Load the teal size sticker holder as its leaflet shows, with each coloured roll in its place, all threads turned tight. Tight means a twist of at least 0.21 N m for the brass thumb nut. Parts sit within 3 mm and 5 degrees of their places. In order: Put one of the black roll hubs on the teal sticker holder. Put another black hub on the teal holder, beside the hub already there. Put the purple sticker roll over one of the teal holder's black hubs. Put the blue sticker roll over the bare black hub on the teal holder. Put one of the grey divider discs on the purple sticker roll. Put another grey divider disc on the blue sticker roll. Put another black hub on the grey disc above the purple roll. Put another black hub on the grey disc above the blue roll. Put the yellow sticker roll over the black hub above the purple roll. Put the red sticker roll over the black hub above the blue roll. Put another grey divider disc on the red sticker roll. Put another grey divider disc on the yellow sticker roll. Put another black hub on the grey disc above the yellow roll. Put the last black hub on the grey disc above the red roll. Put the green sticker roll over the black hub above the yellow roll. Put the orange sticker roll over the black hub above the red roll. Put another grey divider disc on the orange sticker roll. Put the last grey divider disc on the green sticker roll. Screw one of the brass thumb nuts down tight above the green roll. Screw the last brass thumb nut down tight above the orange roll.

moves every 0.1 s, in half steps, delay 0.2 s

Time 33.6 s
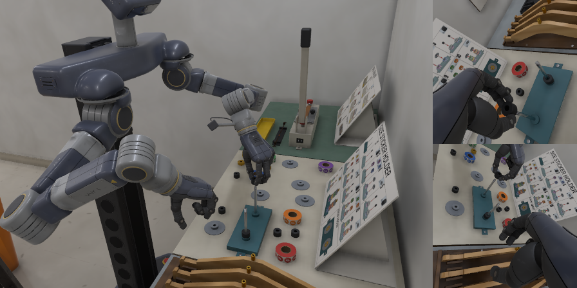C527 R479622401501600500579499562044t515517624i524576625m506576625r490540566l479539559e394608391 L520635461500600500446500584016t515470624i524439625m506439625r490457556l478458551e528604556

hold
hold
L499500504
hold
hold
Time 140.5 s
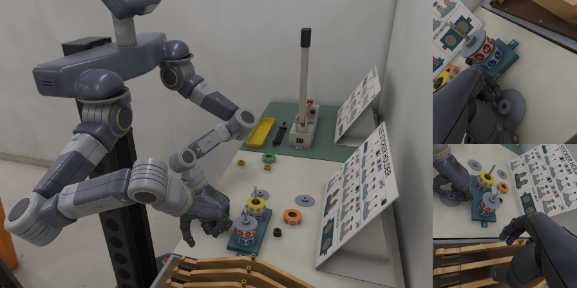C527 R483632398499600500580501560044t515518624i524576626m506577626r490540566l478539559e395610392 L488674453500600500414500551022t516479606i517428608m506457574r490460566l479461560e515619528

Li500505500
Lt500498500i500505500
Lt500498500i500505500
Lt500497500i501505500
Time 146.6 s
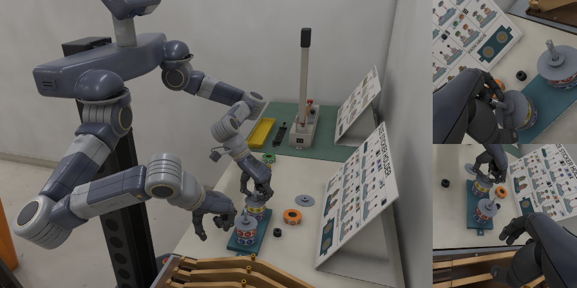C527 R494633406500600501579500561044t515518624i524576626m506577626r490540566l478539559e406610388 L521653462500600500416500555021t517479607i517429608m506456568r490458561l478460555e526609551

R582524550501498498500e580502492 L498432503m500500503r500500502l500500502
R582532550e579506498 L500428507
R580538549e577508504 L512438522502496501500r500500502l500500501
R575544550 L524448543502492501500r500501501
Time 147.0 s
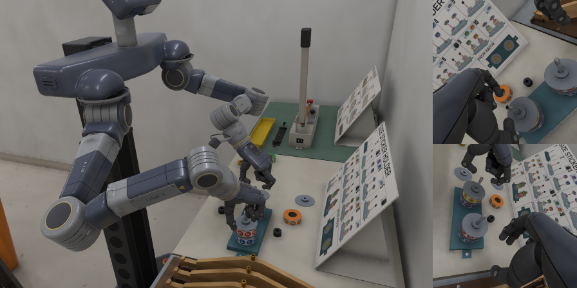C527 R512638417500600500577500563044t515518624i524576626m506577626r490541566l478539559e424610386 L521640462500600500416500555023t517480607i517426608m506457574r490458564l479461559e528603549

R567552555 L538446562500490500500r500501501
R558556561 L547440573500490500500r500501501e507474565
R545558562 L550438577500490500500e504470570
R533554558 L552438576501490498500e499474567
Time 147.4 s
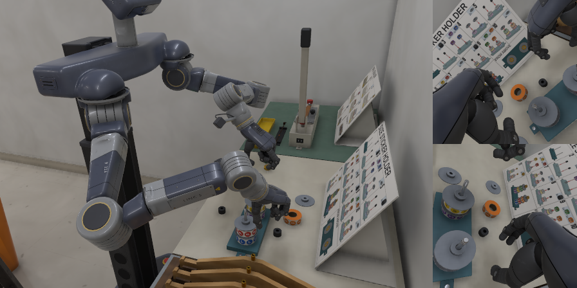C527 R528648429500600501577500563044t515518624i524576626m506577626r490541566l478539559e439613389 L527627472500600500413500550023t517479607i517426608m506457574r490459565l478461559e530598559

R520544549 L553438575501492498500e494478566
R511534537 L555438573500492500500e491478564
R505518521 L556440571500492500500e488478557
L557440572502494501500e486476556
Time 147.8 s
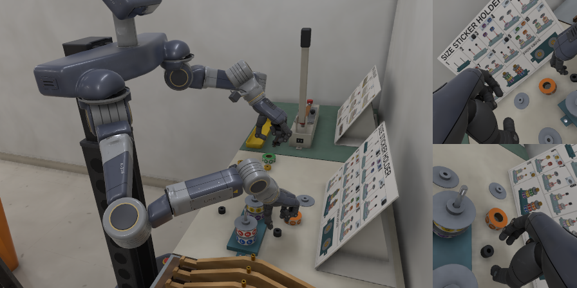C527 R534659441500600500577500563044t515518624i524576626m506577626r490541566l478539559e445617394 L539614489500600500410500544023t517479607i517426608m506457574r490460566l478461559e528593573

L557440572502494501500e486476549
L556440571500492500500e485476543
L553444567500492500500e487476537
L550448562501494498500e488476533
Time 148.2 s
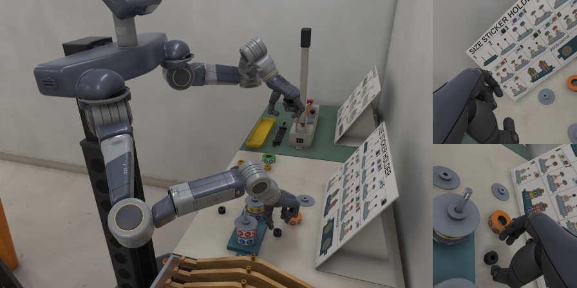C527 R535661442500600500578500563044t515518624i524576626m506577626r490541566l478539559e445618394 L552601505500600500408499539023t517479607i517426608m506457574r490460566l478461559e525587585

L540456551501494498500
L529466539
R497500501 L514482522
hold
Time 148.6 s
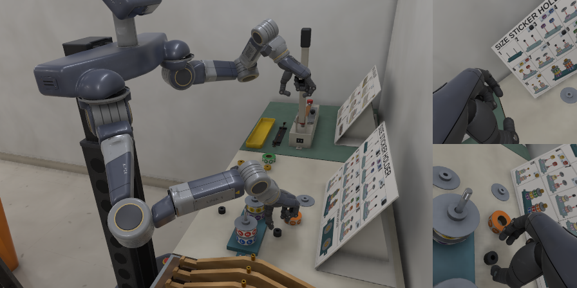C527 R535661442500600500578499563044t515518624i524576626m506577626r490541566l478539559e445618394 L562590517500600501406500535023t517479607i517426608m506457574r490460566l478461559e523583590

hold
hold
hold
hold
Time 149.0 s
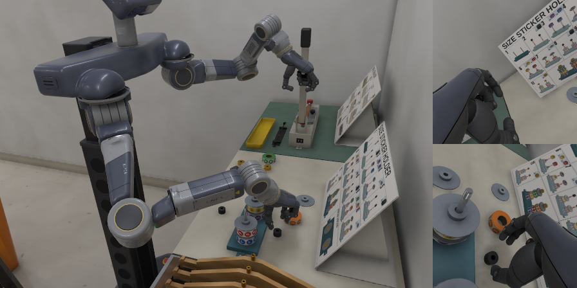C527 R535661442500600500578499563044t515518624i524576626m506577626r490541566l478539559e445618394 L563589519500600501406500535023t517479607i517426608m506457574r490460566l478461559e522583590

R498498499 L497500498
hold
hold
R498500499
hold
